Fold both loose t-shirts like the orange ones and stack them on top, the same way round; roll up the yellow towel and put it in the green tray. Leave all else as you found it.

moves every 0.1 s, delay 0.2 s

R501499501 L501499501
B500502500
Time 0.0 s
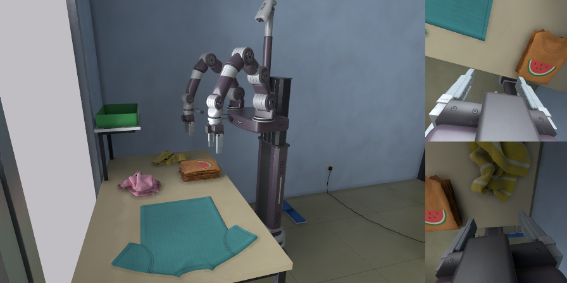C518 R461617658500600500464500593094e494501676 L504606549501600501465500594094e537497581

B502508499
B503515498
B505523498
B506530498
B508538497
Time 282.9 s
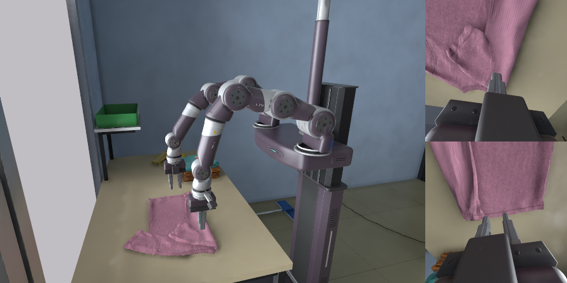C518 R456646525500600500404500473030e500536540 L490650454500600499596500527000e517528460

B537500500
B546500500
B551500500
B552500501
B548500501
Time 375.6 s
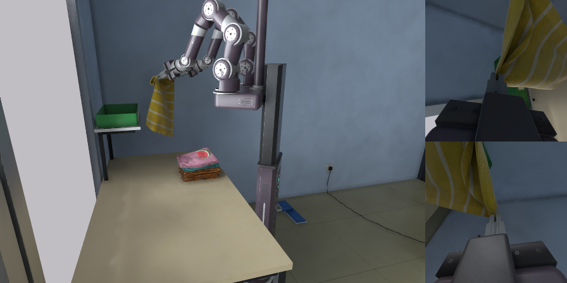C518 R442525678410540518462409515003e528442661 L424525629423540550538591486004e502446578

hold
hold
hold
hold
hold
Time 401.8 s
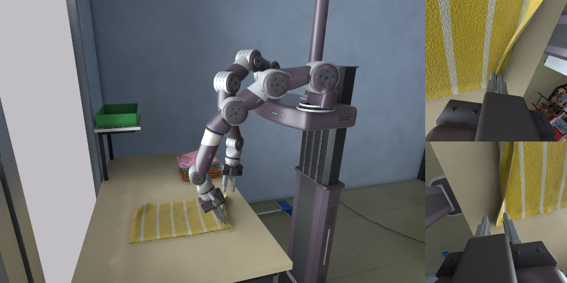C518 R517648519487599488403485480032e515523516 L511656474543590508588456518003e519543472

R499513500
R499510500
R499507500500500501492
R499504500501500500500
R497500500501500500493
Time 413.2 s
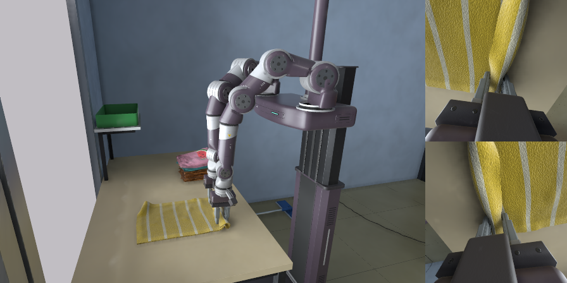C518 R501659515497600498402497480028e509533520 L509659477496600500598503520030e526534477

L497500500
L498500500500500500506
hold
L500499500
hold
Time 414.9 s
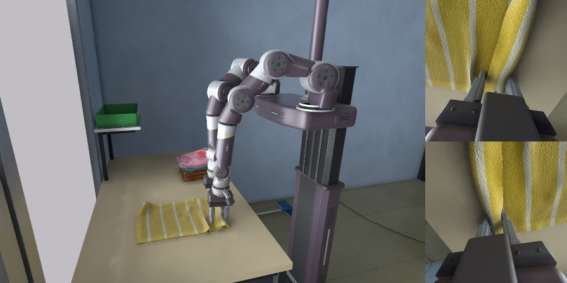C518 R501659515497600498402497480028e509533520 L507659476496600500598504520046e526534476

hold
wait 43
L501499501500500500494
L502499501
L503499501500500500494
L504499501
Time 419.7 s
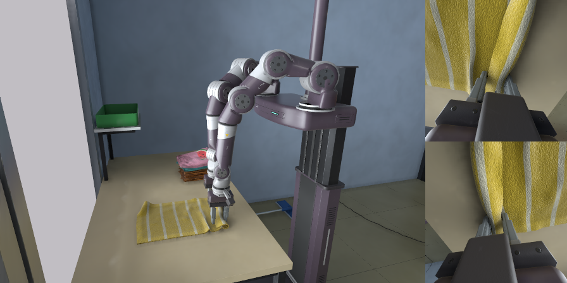C518 R501659515497600498402497480028e509533520 L507659476496600500598504520040e526534476

L505499501500500500494
L505499501
L505499502
hold
hold
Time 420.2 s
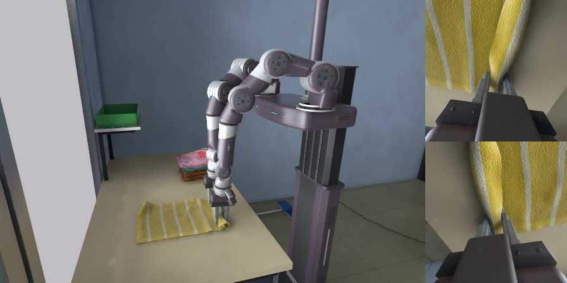C518 R501659515497600498402497480028e509533520 L509659476496600500598504520028e526534477

L501499500
hold
Re499500500 Le503501499
R502499501 L506499502
R504499501 L511499503
R505498501 L512499503
R504498501500500500493 L511499502500500500493
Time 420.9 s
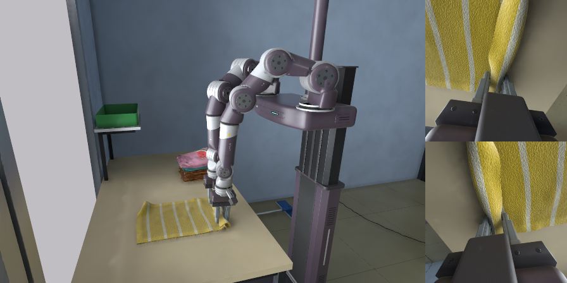C518 R501659515497600498402497480028e509532520 L511659477496600500598503520028e528533477

R504499502 L509500502
R505499502500500500490 L506499502500499500490
R505499501 L506499502
R505499501500500500492 L506499501500500500491
R505499501 L505500501
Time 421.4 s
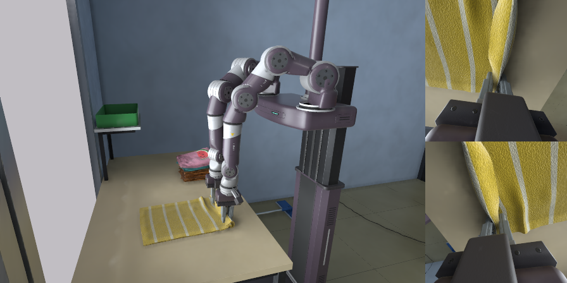C518 R503659515497600498402497480016e510532520 L515659478496600500598504521017e529533478

R504500501 L505501501500500500495
R503500501 L504501501500500500495
R503499501 Le511505500
L504502500
hold
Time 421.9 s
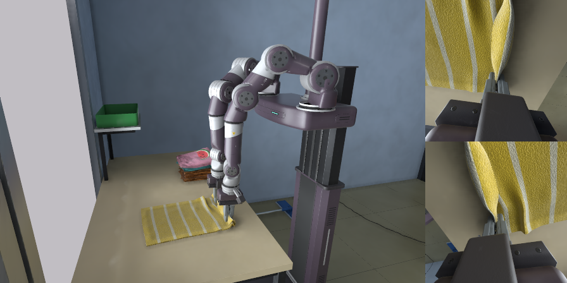C518 R505659516497600498402497480009e510532519 L516658478495600500598504521008e529532478

hold
L503502500500500498500
R502499500502500498500 L503501500500500496500
R504498501504500495500 L503500501500501494500
R506497501507500492500 L504500501500501490500
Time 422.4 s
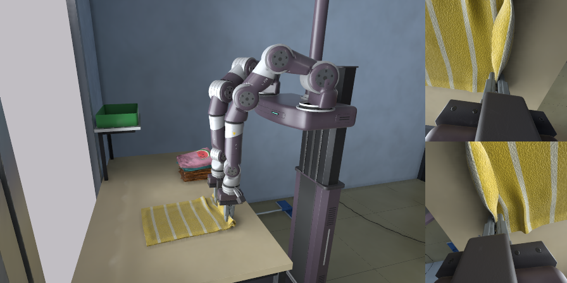C518 R506659516497600498402497480009e510532519 L516658478496600500598504521008e530532478

R507496501508499491500 L504499501500500487500
R507496503509499489500 L504498501500500486500
R505496502510499487500 L503498501500501485500
R504497502507500486500 L501498500502501485500
R502499501502501486500 L501498500504500486500
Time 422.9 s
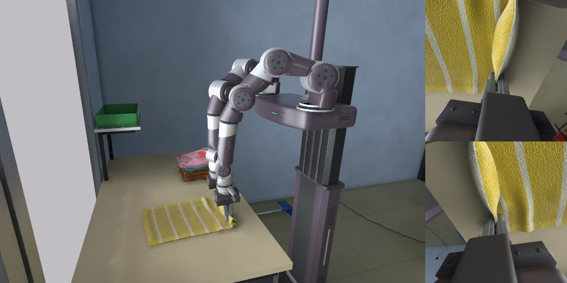C518 R508658516512599510403514480008e510532517 L518657478514599500597486521008e526533478

R501500501499501486500 L501499500505499487500
R500500501498502486500 L500500500505499488500
R500500500498503486500 L499500500505499488500
R500500500498503486500 L499500500505499487500
R500500500498502490500e499515510 L500500500503500490500e497521496
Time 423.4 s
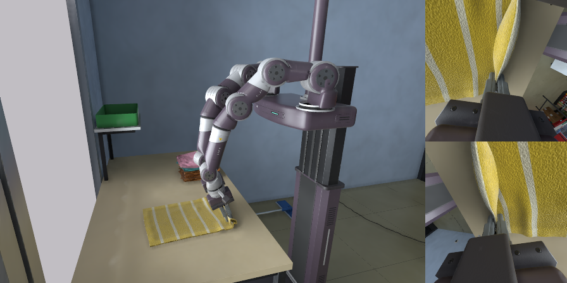C518 R509657516540591513411542482008e506541524 L517657478540591507589459519008e524543475

L501500500501500496500
R501500500500500499500
hold
hold
R500497500 L501498500500500500504
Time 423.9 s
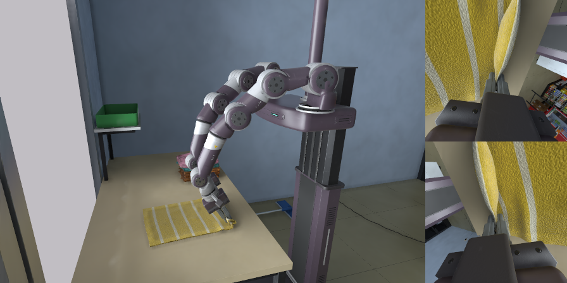C518 R509657516550586510416551483008e505546527 L517657478550586510584449518008e523548474

R500496501500500501516 L500497500500500500516
R500496501 L499496500500500501500e496495500
R499497500500500501500 L499498500e496495500
R497497499500500502500 L498498500500500501500e497496500
R496498499 L497497500499500501500
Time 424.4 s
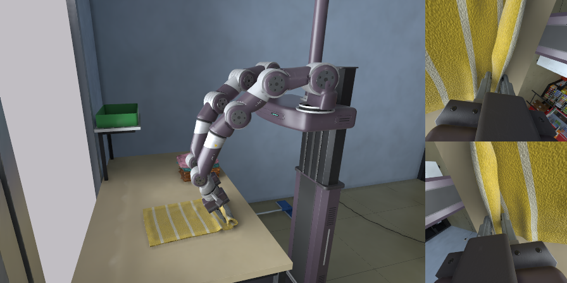C518 R509657516550586510416551483024e505544526 L516656478549586510585449518024e522547474

R494498499500500501500 L495497499499500502500
R492498499500499502500 L494498499499500502503
R492498498500499502500 L493498499
R492499498500500502500 L493498498500500501500
R492500498500500502500e501502501 L494499498500500502497e496499499
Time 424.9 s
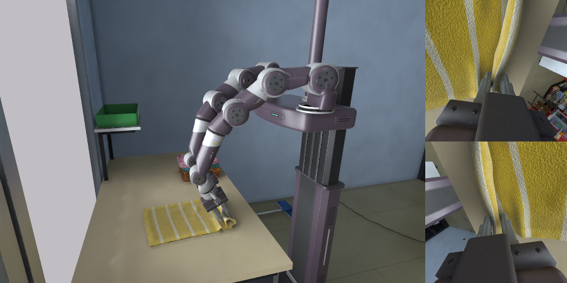C518 R505656516547588511414548482024e504543526 L514656478547588509586452518026e521545474

R491500498500500503500 L494500499499500503500
R492499499500499503500 L494499499
R492499499500499503500 L494499499499501502500
R492500498500500504500 L495500499499501503500
R493501498501500504500 L495500499499500503500
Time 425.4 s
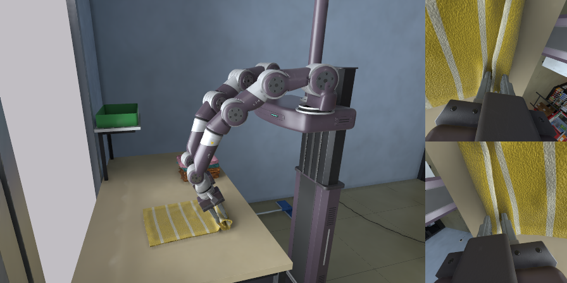C518 R500656515543589511412545482024e504544527 L510655477544589509587455518024e520545473

R496500499 L497500499499500502503
hold
L501499500500500500500
L501499501500500500497
hold
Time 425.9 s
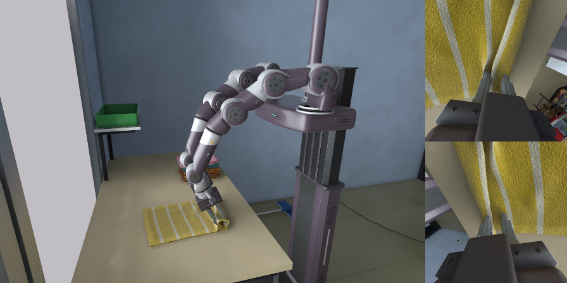C518 R497656514539591512411541482024e504544526 L507656476541591507589458518027e519544474

hold
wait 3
R501499501 L501499500500500500503
hold
hold
L501499500500500500497
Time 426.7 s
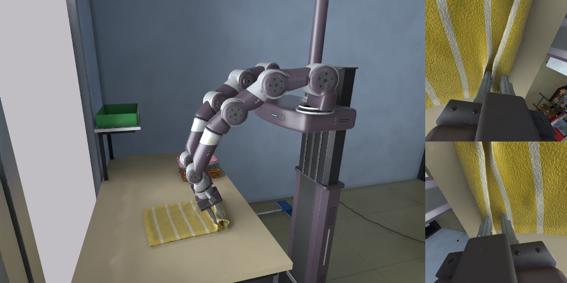C518 R497656514539591512411541482024e504544526 L507656476541591507589458518027e519544474

hold
hold
hold
hold
R499495500500499502500 L496496500500500501504
R497492500500499503500 L492492499499500502506
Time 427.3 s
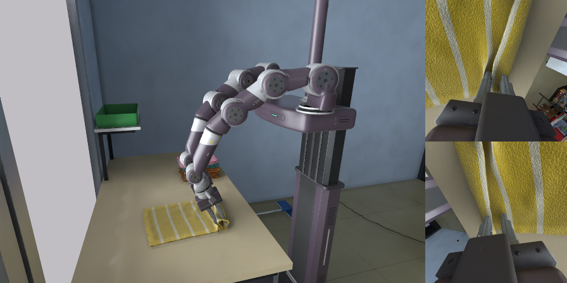C518 R497656514539591512411541482024e504544526 L507656476542591507589458518024e519544474

R497490500500500503500 L492490498499500503500
R499489500500500504496 L496489499499500504496
R502487500501499506500 L499487500498500506500
R506485501501499508493 L503485501496501508494
R509485502501499509500 L506485502496501509500
